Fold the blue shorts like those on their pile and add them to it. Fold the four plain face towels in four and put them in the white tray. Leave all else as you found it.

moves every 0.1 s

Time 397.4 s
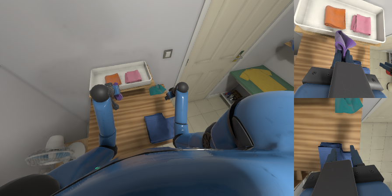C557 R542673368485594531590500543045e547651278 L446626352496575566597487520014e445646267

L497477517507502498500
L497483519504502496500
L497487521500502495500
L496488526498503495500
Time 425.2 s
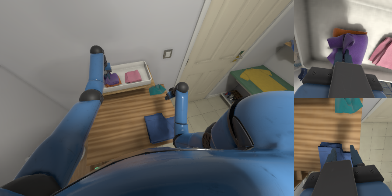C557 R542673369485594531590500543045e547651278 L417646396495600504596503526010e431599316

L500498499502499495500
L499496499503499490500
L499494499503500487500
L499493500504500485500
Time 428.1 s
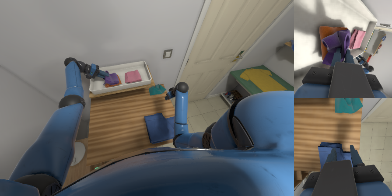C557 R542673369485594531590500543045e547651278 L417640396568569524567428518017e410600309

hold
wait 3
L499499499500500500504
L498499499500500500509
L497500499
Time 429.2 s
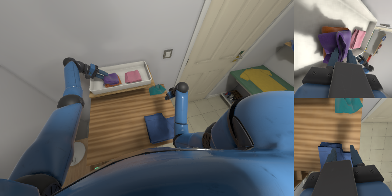C557 R542673369485594531590500543045e548651278 L416640396568569524567428518029e409600309

hold
hold
L499499499500500500494
L498499499
L497499499500500500492
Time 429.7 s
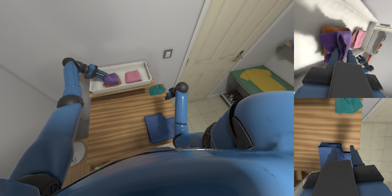C557 R542673369485594531590500543045e547651278 L415640395568569524567428518027e408600308

L498500499
L498500499500500500492
L498501499
L498501499500500500494
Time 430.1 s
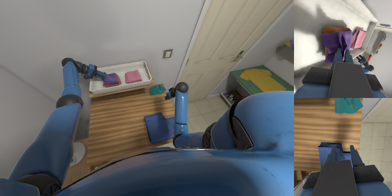C557 R542673369485594531590500543045e548651278 L414640395568569524567428518008e408599308

hold
L499500500500500500497
hold
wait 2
L501500500500500500497
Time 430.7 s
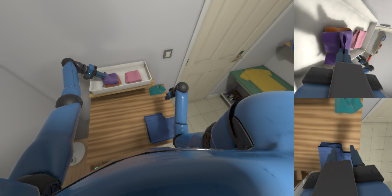C557 R542673369485594531590500543045e548651278 L414640395568569524567428518005e408599308

hold
hold
L500499499
hold
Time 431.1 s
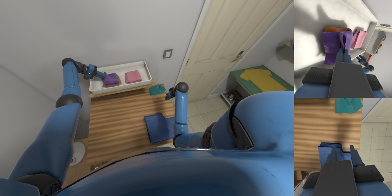C557 R542673369485594531590500543045e547651278 L414640395568569524567428518005e408599308

hold
L500498500500500501500
L501496501499500503500
L503495501499500504500
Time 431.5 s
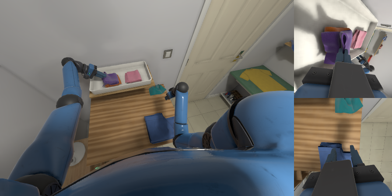C557 R542673369485594531590500543045e548651278 L414640395567571524568429519005e408599309

L504493501499499505500
L504491500498499507500
L504490501498500509500
L505489502498500510500
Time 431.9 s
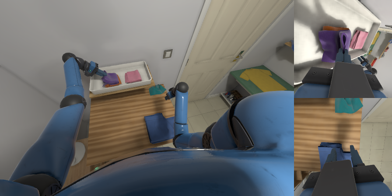C557 R542673369485594531590500543045e548651278 L416636396559578523575437521005e411601309

L507489502497500511500
L508489502497500512500
L508490502498500513500
L508491502500499513500
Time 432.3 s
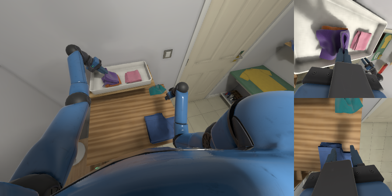C557 R542673369485594531590500543045e548651278 L418632397546586520583450523005e417600312

L509492502501499512500
L510492503502499512500
L510492503502499513500
L510493502503498513500
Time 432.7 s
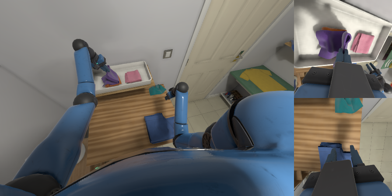C557 R542673369485594531590500543045e548651278 L423628398526594522592468524005e424602313

L511493503503498512500
L512493503502499512500
L512493503502499513500
L512495503503499513500
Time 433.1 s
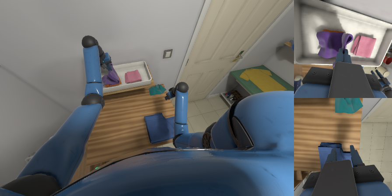C557 R542673369485594531590500543045e548651278 L427625399510596526595483525005e432604313

L513497503503499513500
L513498504500499512500
L513499504498498511500
L514500504495498511500
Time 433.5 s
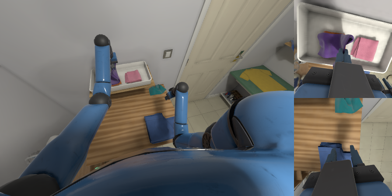C557 R542673369485594531590500543045e547651278 L433624401490596527596502527005e441603314

L515501504493499510500
L516501505492499510500
L516502505492498510500
L516502505493498510500
